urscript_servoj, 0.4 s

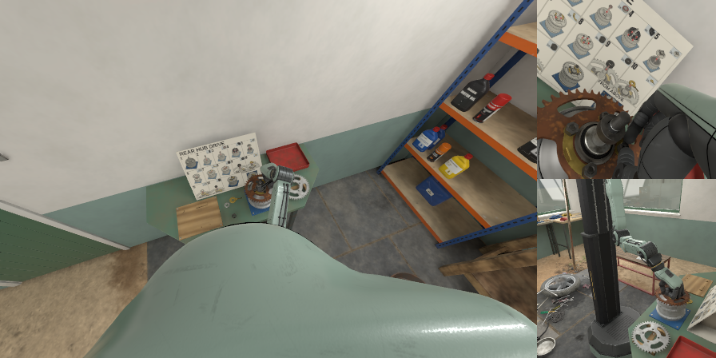R joints 23 8 93 19 -69 -33, 599 -135 143, 0 0 -100, 99 14 0, 0, tips 22 41 128, 25 69 130, 8 53 86, -14 48 76. Torso joints 826. Base. Head -14 58. Camera 97 -17 993, 52 -13 -84, -24 -97 0
servoj([0.4027, 0.1376, 1.6288, 0.3352, -1.2111, -0.5740])
rq_move(254)
set_thumb([0.022, 0.041, 0.128])
set_index([0.025, 0.069, 0.130])
set_middle([0.008, 0.053, 0.086])
set_ring([-0.014, 0.048, 0.076])
set_torso([0.826])
set_base([0.000, 0.000, 0.0000])
set_head([-0.2427, 1.0064])

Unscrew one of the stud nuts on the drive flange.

servoj([0.4736, 0.2835, 1.4314, 0.5885, -1.4449, -1.1599])
rq_move(255)
set_thumb([0.023, 0.049, 0.125])
set_index([0.026, 0.062, 0.127])
set_middle([0.008, 0.053, 0.079])
set_ring([-0.014, 0.049, 0.072])
set_base([0.000, 0.000, 0.0001])
